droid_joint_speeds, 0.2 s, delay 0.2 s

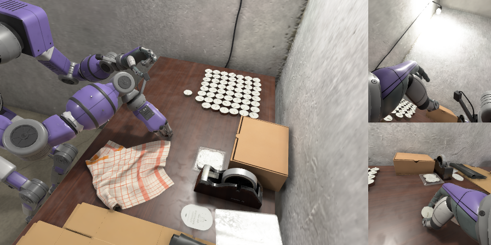R joints 106 -1 -71 73 21 -88 109, 668 108 16, 25 33 -91, 80 -60 0, 19, tips 15 23 124, 15 69 126, 7 45 64, -10 42 56. L joints 30 31 12 129 27 -12 63, 550 251 171, 78 -62 -9, -52 -56 -65, 38, tips 15 -11 125, 15 -83 125, 6 -44 74, -10 -40 66. Torso joints 233. Camera 868 -444 607, -17 71 -68, 96 28 4

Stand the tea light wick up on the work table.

[0.00, 0.00, 0.00, 0.00, 0.00, 0.00, 0.00, 0.76, -0.001, -0.076, 0.014, -0.005, 0.078, 0.016, 0.000, 0.000, 0.000, 0.000, 0.000, 0.000, 0.00, 0.00, 0.00, 0.00, 0.00, 0.00, 0.00, 0.61, 0.000, 0.000, 0.000, 0.000, 0.000, 0.000, 0.000, 0.000, 0.000, 0.000, 0.000, 0.000, 0.000]
